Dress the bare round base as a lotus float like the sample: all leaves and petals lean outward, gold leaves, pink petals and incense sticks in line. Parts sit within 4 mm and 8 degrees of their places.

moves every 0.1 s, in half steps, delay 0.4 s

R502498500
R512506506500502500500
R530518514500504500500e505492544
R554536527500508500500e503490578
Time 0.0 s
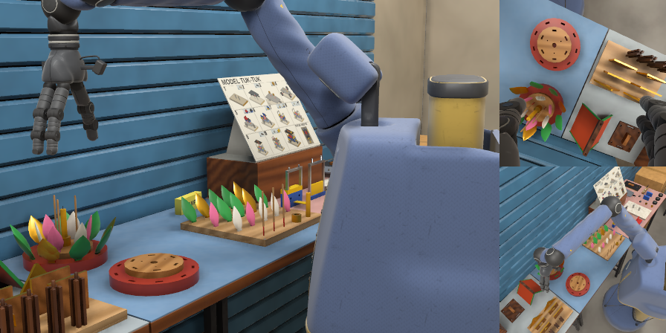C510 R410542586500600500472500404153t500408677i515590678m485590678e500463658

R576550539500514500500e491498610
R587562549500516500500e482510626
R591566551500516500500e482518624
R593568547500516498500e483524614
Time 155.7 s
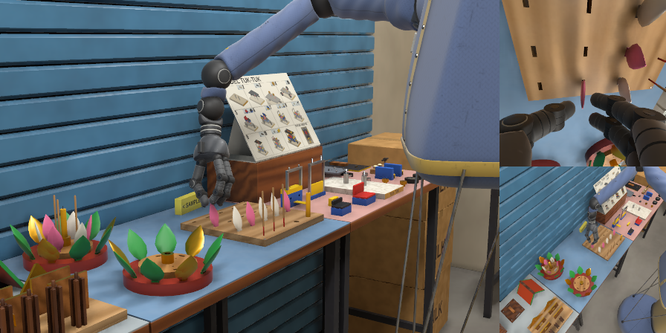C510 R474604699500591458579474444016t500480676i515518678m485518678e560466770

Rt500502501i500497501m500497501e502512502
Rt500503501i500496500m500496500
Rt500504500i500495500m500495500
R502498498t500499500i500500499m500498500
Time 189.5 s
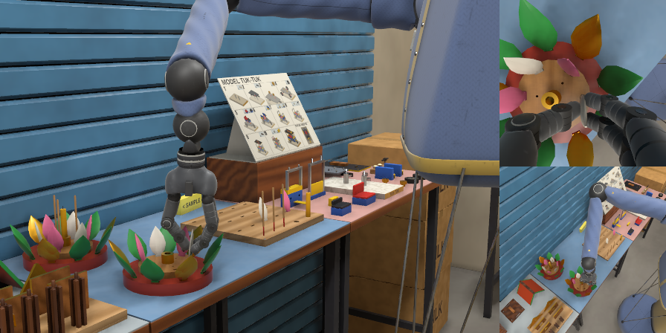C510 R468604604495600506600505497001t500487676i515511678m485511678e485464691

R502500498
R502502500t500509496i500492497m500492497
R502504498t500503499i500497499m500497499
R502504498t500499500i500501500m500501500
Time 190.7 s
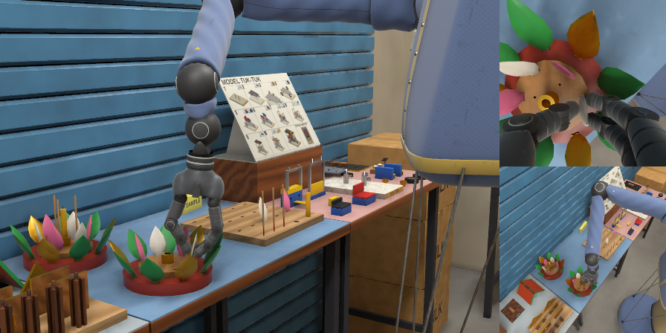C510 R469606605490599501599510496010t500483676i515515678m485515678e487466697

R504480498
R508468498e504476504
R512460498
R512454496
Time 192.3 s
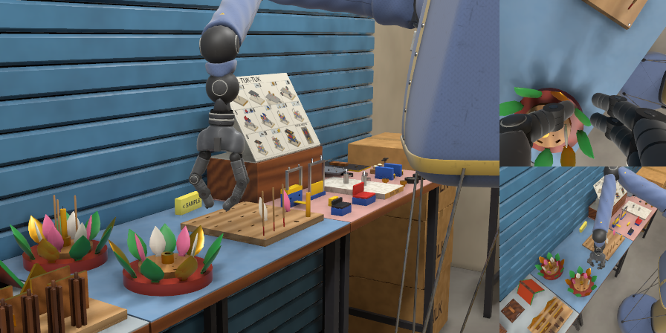C510 R484586634496600497599504484023t500477676i515522678m485522678e509452730

R545498617498514490500e619514581
R545498617498514490500e623516575
R545498615500514490500e619518565
R547502615500514490500e615522555
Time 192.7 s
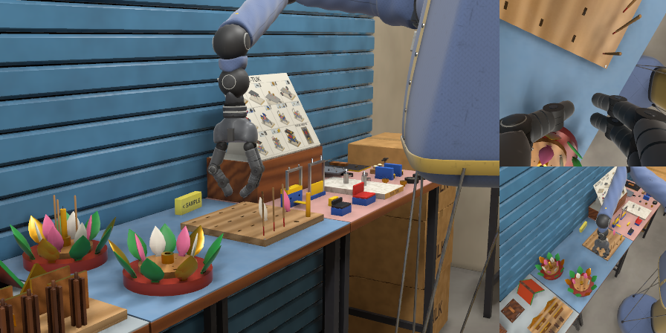C510 R494585659502600493596496473023t500477676i515522678m485522678e533453753

R545510615500514488500e611526549
R545516615500514488500e602528539
R543522613500514490500e592528529
R543526613502514490500
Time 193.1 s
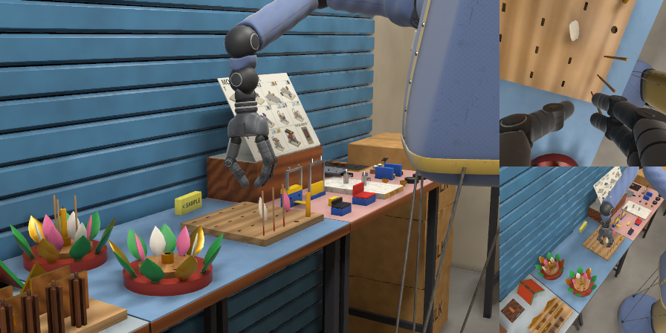C510 R505585688509599490592488462023t500477676i515522678m485522678e566457772

R543528611502514490500
R543530605502514490500
R539530598502512490500e548520509
R527530570502508494500
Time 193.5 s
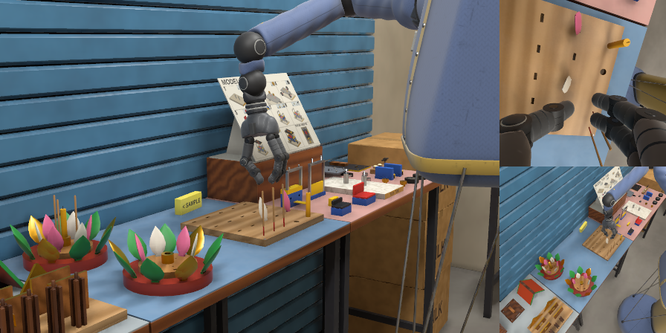C510 R514589710515598487587481454023t500477676i515522678m485522678e582461777

R514528540502504496500
R506518516
hold
hold
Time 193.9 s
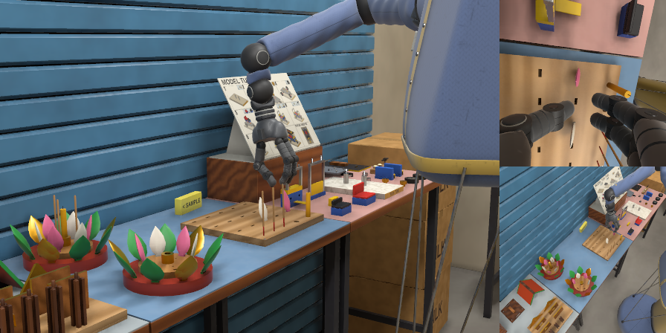C510 R523596732520597484580474446023t500477676i515522678m485522678e598467781

hold
R504510496t500501500i500499500m500499500
R506524494t500504499i500496499m500497499
R510536492t500503500i500496500m500497500e498524502
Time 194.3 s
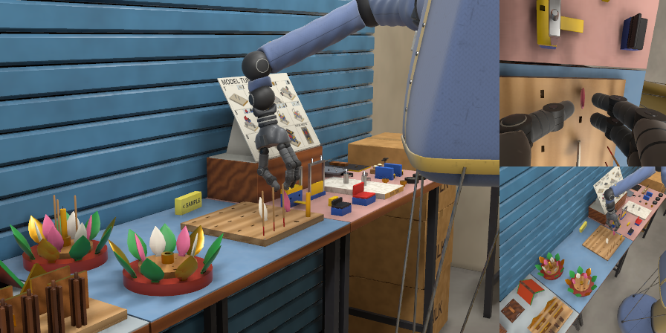C510 R525600738522596484579473444023t500477676i515522678m485522678e599469781

R512540490t500502499i500498499e500530502
R512536490t500505499i500496499m500495499e498526500
R508526492t500504500i500495500m500495500e496514500
R504514496t500503501i500497501
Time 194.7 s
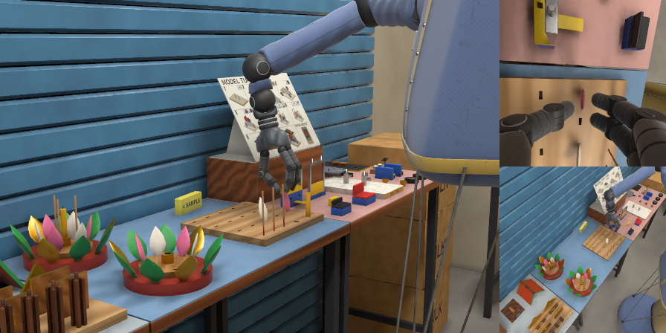C510 R526603738522596484579473444021t500478676i515521678m485521678e598469781

Rt500502501i500497501m500497501
Rt500503500i500496500m500496500
Rt500504500i500495500m500495500
Rt500504500i500495500m500495500
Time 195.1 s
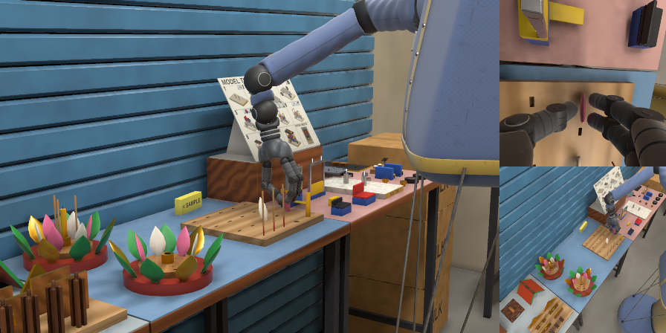C510 R528611736522596484579473444012t500483675i515516677m485516677e597474781

Rt500501500i500499500m500499500
R502496498t500505498i500495498m500496498
R502488498t500510495i500491496m500492496
R502480498t500512494i500489495m500490495
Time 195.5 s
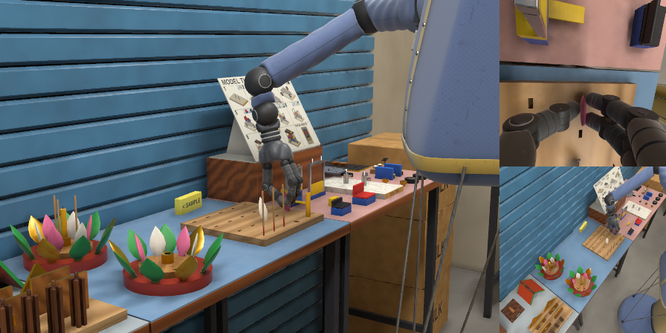C510 R528612736522596484579473444005t500485676i515513678m485513678e597474781

R502472496
R502466494t500512495i500489496m500490496
R496454484500494502500
R486442470500484502500
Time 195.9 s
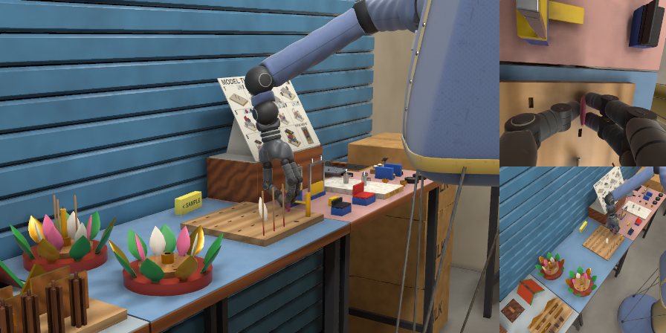C510 R528610736521596484579473444002t500487676i515511678m485511678e598474781

R471442438498468506500
R461448410496456508500e432470487
R455450395496446508500
R451448389496442508500
